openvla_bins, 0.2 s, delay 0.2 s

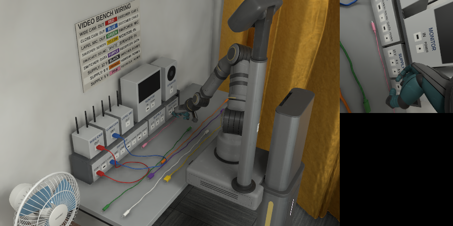R 56 25 2045, 10 53 84, -94 -22 25, 12, tips 14 21 90, 15 54 91, 5 36 62. Base. Camera 1174, 0 -85 -52

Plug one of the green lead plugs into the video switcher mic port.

135 132 137 131 134 131 37 128 128 128 128 128 128 128 128 128 128 128 128
